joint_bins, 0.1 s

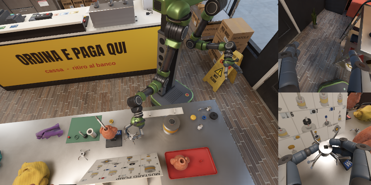R joints 78 18 98 44 -77 53, 302 -844 956, 27 -82 -50, -88 -42 22, 25, tips 0 -21 130, 12 19 130, -12 22 131. L joints 3 -20 134 54 -81 59, 466 118 913, 76 -21 -61, -26 -97 1, 126, tips 0 75 145, 12 -74 146, -12 -74 146. Torso joints 569. Base. Camera 575 -914 1830, -47 32 -82, 65 75 -8

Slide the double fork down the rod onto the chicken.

123 134 135 107 128 153 43 128 128 128 128 128 128 128 127 128 128 128 128 128 128 128 255 128 128 128 128 128 128 128 128 128 128 128 128 128
